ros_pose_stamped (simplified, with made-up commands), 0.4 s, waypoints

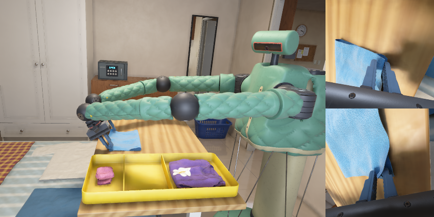R 926 -183 27, -53 1 -85, 85 -3 -53, 14. L 932 34 28, -53 1 -85, 85 -4 -53, 14. Base. Camera 862 1107 546, -17 -95 -28, -98 16 7
right_pose: {position: {x: 0.9264, y: -0.1826, z: 0.0266}, orientation: {x: -0.691, y: -0.669, z: 0.195, w: 0.195}}
right_gripper: {position: 0.0137}
left_pose: {position: {x: 0.9318, y: 0.0342, z: 0.0279}, orientation: {x: -0.693, y: -0.666, z: 0.196, w: 0.194}}
left_gripper: {position: 0.0138}
base: {forward: 0.0000, left: 0.0000, turn_left: 0.000}

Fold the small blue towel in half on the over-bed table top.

right_pose: {position: {x: 0.9551, y: -0.1834, z: 0.0502}, orientation: {x: -0.708, y: -0.684, z: 0.124, w: 0.121}}
left_pose: {position: {x: 0.9564, y: 0.0338, z: 0.0515}, orientation: {x: -0.710, y: -0.682, z: 0.123, w: 0.124}}
base: {forward: 0.0000, left: 0.0002, turn_left: 0.000}
